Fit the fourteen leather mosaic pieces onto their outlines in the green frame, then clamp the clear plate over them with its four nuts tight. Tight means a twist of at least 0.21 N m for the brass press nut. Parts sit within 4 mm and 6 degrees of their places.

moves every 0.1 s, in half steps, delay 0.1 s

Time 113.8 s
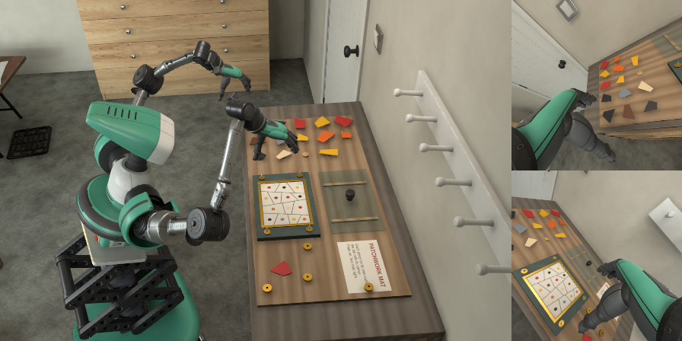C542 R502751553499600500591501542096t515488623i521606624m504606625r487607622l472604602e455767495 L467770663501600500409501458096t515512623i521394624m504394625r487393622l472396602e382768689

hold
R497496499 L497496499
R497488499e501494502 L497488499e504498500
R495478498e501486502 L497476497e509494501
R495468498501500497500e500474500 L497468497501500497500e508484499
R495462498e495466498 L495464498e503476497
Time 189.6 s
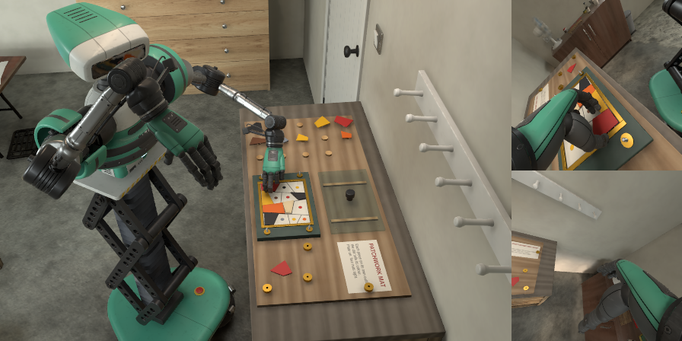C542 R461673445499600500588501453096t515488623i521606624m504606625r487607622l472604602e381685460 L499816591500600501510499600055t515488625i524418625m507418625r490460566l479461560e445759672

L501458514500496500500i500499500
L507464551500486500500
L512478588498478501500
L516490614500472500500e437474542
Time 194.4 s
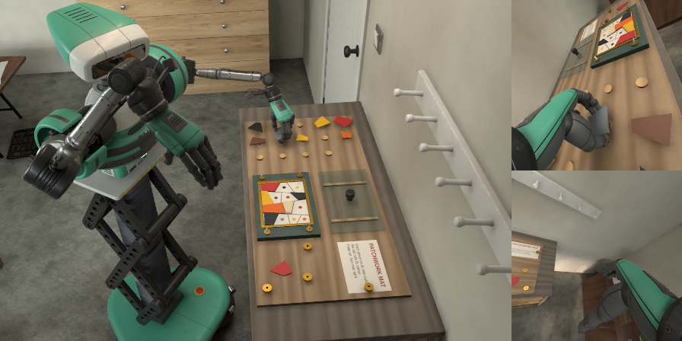C542 R461673445499600500588501453096t515488623i521606624m504606625r487607622l472604602e381685460 L510815661500600500445500584048t515485625i524422626m506422626r490460564l478461558e418755683

L501464405500514500500
L500486382501518502500e527490502
L502498370500518500500e539490501
L501500368498518501500
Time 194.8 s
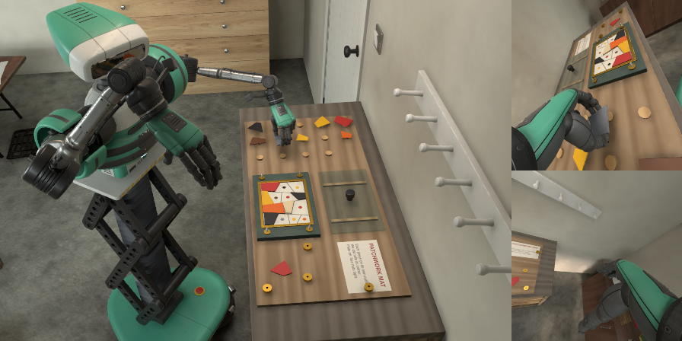C542 R460673445499600500588501453096t515488623i521606624m504606625r487607622l472604602e381685460 L510810635500600501456499590048t515485625i524422626m506422626r490460564l478461558e422753684

L499502369498518501500
L499498369498518501500
L500500371499518498500
L502500370497518499500
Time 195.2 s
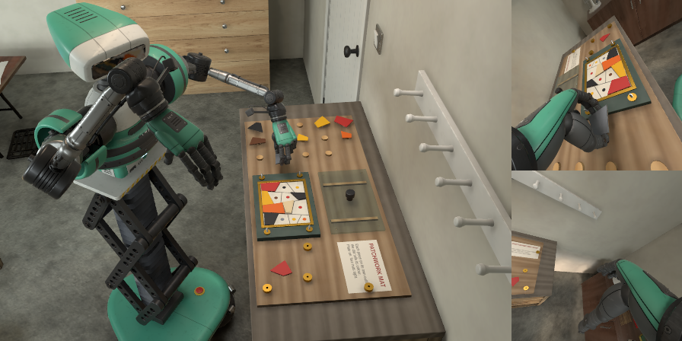C542 R460673445499600500588501453096t515488623i521606624m504606625r487607622l472604602e381685460 L510810609500600501469499595048t515485625i524422626m506422626r490460564l478461558e436751681

L502500370497518499500
L504498369497518499500
L504500369497520499500
L503500367497520499500
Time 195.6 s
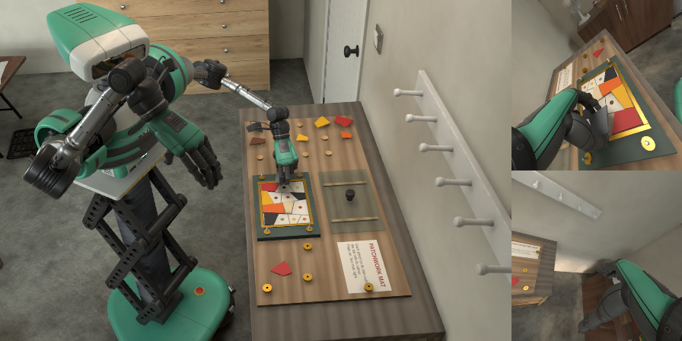C542 R461673445499600500588501453096t515488623i521606624m504606625r487607622l472604602e381685460 L510810585500600500480499598048t515485625i524422626m506422626r490460564l478461558e450758669

L501500368500518500500
L502500370500518500500
L501504383497516499500
L501512405497514499500
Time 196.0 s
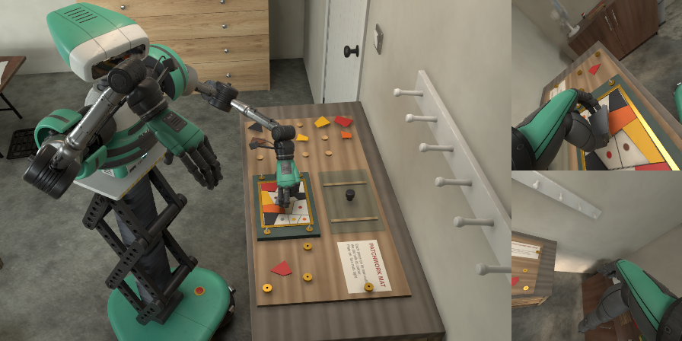C542 R461673445499600500588501453096t515488623i521606624m504606625r487607622l472604602e381685460 L510811559499600501493499600048t515485625i524422626m506422626r490460564l478461558e459768648

L499522444
L499528477
L499524496499500498500
L500518500
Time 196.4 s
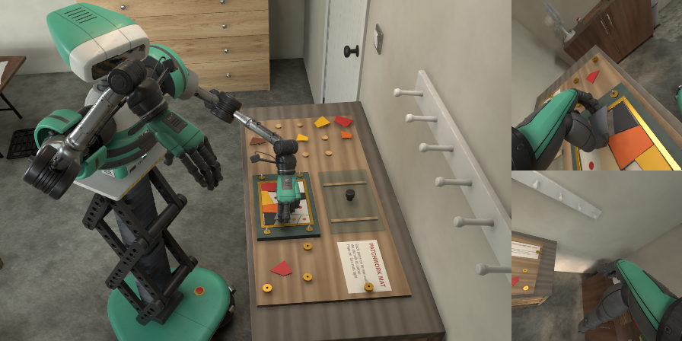C542 R461673445499600500588501453096t515488623i521606624m504606625r487607622l472604602e381685460 L510816551500600500497500600048t515485625i524422626m506422626r490460564l478461558e460770641

hold
hold
hold
hold
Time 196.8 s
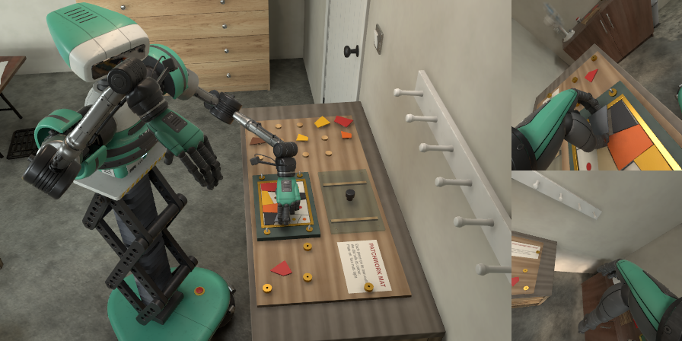C542 R461673445499600500588501453096t515488623i521606624m504606625r487607622l472604602e381685460 L510817551500600500497500600048t515485625i524422626m506422626r490460564l478461558e460771641

hold
L498502501
L498506501500498500500
L498508501500496500500
L500508500
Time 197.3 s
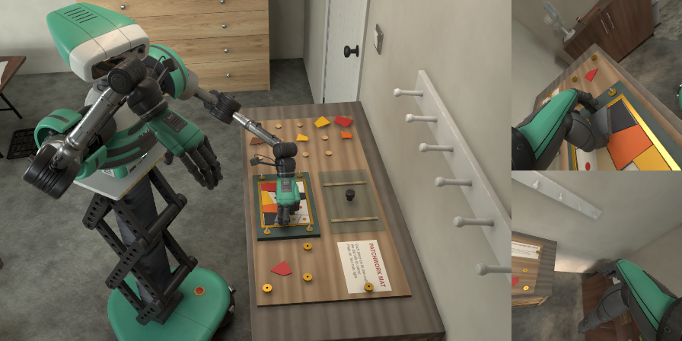C542 R461673445499600500588501453096t515488623i521606624m504606625r487607622l472604602e381685460 L510818551500600500495500600048t515485625i524422626m506422626r490460564l478461558e460771641

hold
hold
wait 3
L499498503
L499498503498500501500
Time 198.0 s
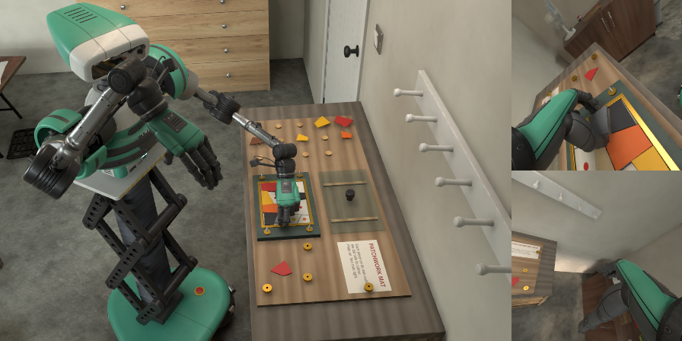C542 R461673445499600500588501453096t515488623i521606624m504606625r487607622l472604602e381685460 L510819551500600500495500600048t515485625i524422626m506422626r490460564l478461558e459771641

L499498503
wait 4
Lt500499500i500501500m500501500
Lt500501500i500501500m500501500
Li500499500m500499500
Lt500502500i500498500m500498500
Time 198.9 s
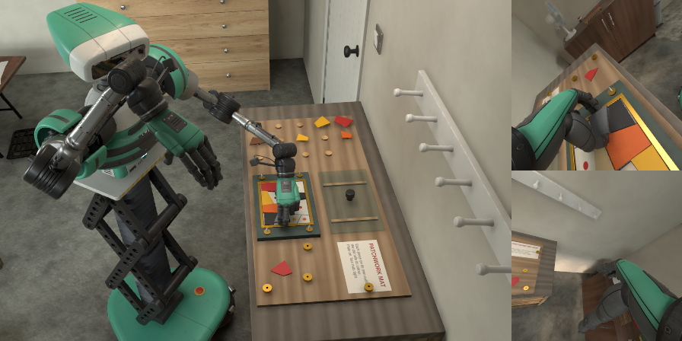C542 R461673445499600500588501453096t515488623i521606624m504606625r487607622l472604602e381685460 L509818551500600499495501600049t515486625i524422626m506422626r490460564l478461558e459771642

Li500497500m500497500
hold
Lt500499500r500500501l500500501
Lt500499500r500500502
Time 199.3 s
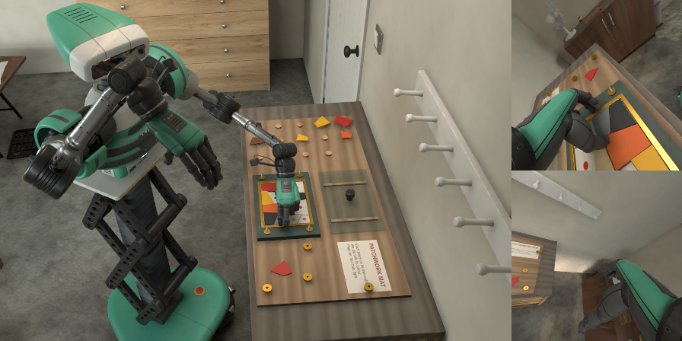C542 R461673445499600500588501453096t515488623i521606624m504606625r487607622l472604602e381685460 L509818551500600499495501600052t515487625i524420626m506419626r490460566l479461559e459771642

Ll501500501
Ll501500501
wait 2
L500494500
L500486500
L500476500
L500468500
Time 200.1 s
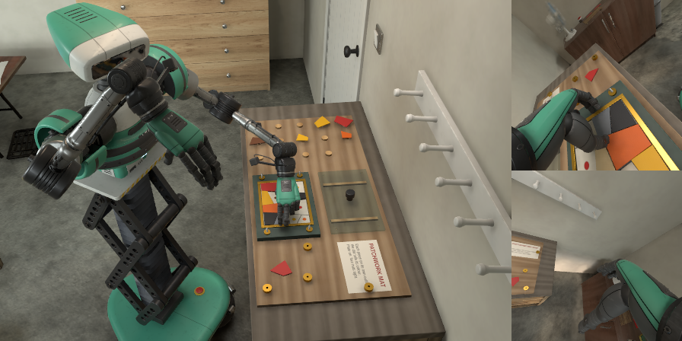C542 R461673445499600500588501453096t515488623i521606624m504606625r487607622l472604602e381685460 L509816551500600499495501600052t515487625i524420626m506419626r490460566l479461559e460770642

L500468500502500499500
L500474500
L500480500
L503486501
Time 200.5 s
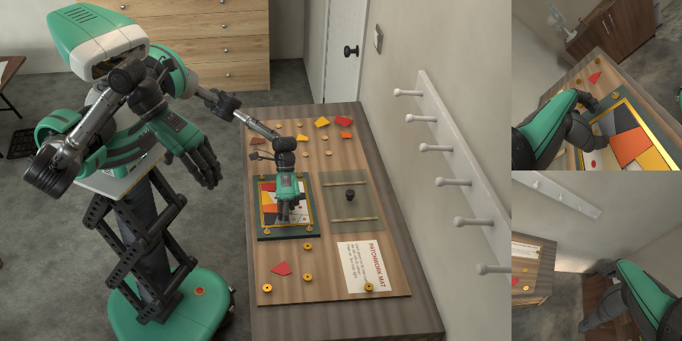C542 R461673445499600500588501453096t515488623i521606624m504606625r487607622l472604602e381685460 L509811551500600500495500600052t515487625i524420626m506419626r490460566l479461559e461769643

hold
L500498500
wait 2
Lt500501500i499499500m500501499
Lt500506501i498493501m499512494
Lt500515501i495483501m499527480
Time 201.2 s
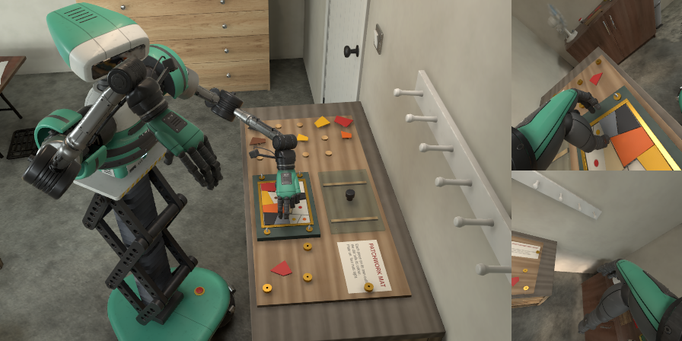C542 R461673445499600500588501453096t515488623i521606624m504606625r487607622l472604602e381685460 L510810551500600500495500600053t515488625i523417626m506423624r490460566l479461559e461769643

Lt500521499i494479499m500532463
Lt501518497i494484496m501521459
Lt500511497m501509472
hold
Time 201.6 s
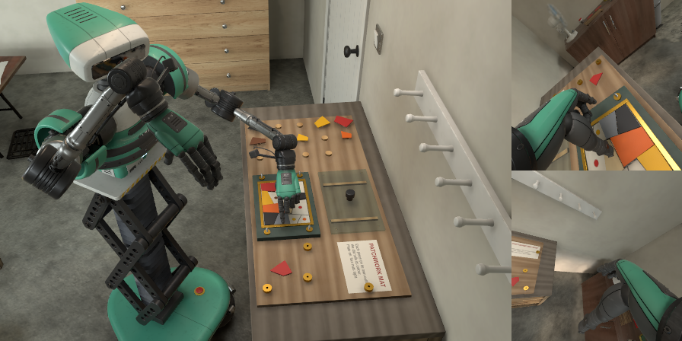C542 R461673445499600500588501453096t515488623i521606624m504606625r487607622l472604602e381685460 L510810551500600500495500600067t515509624i516398625m506455582r490460566l479461559e461769643

Lm500501496
hold
L501500502500498500500t500491502i499503501
L502498510500496500500t500485502i499508501
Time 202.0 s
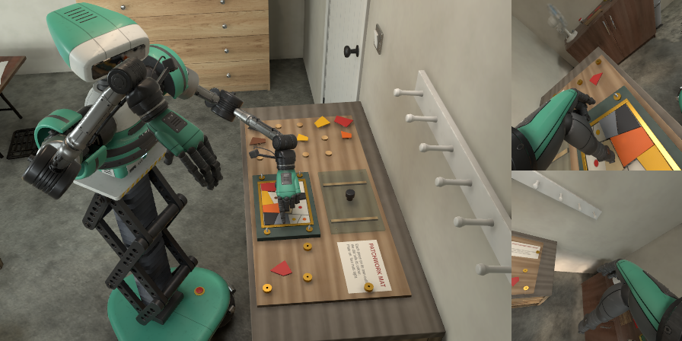C542 R461673445499600500588501453096t515488623i521606624m504606625r487607622l472604602e381685460 L510810551500600500494500600064t515508624i515401626m506456575r490460566l479461559e461769643

L504498520500494500500t500484501i499510500
L507498538500488500500t500488500i500509499
L509500559500480500500t500489500i500508499
L516500588500470500500t500494500i500511500
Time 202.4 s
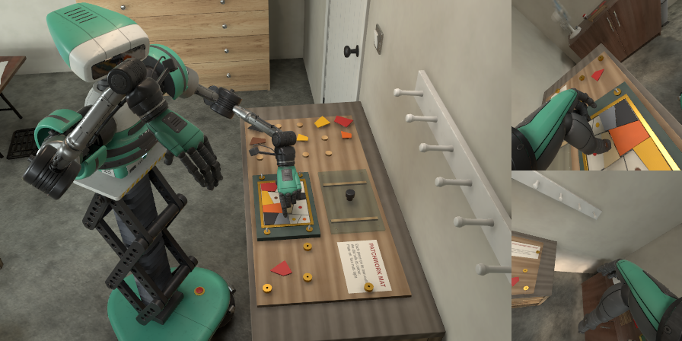C542 R461673445499600500588501453096t515488623i521606624m504606625r487607622l472604602e381685460 L511810561500600500483500599040t515490625i515414625m506456575r490460566l479461559e459768649

L520500615500464500500t500495500i500505500e458474584
L524498628500458500500t500496500i500505500
L523498633500456500500
L523500633502456499500t501500500i500503500m500500499
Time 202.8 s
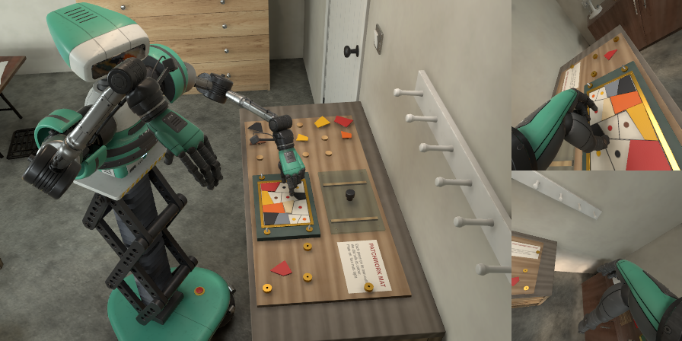C542 R461673445499600500588501453096t515488623i521606624m504606625r487607622l472604602e381685460 L516809584500600500458501591033t515486624i515420625m506456575r490460566l479461559e450760668

L525500632503456501500t501500500i500503500m500500498r500500499l500500499e452446569
L525500632503456501500m500500499r500500501l500500501e451456554
L525500632500456500500t500498500m500500499r500500499l500500499e445472541
L526500634500456500500t499499500i500499500m500500501r500500501l500500501
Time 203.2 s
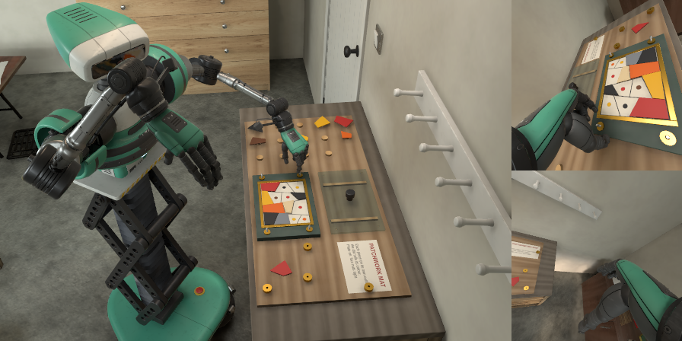C542 R461673445499600500588501453096t515488623i521606624m504606625r487607622l472604602e381685460 L523809615500600499429501571031t516486625i515422625m506456573r490460565l478461559e439751680

L527500636502456499500
L525500637503456501500
L525502637503456501500
L525502637503454501500
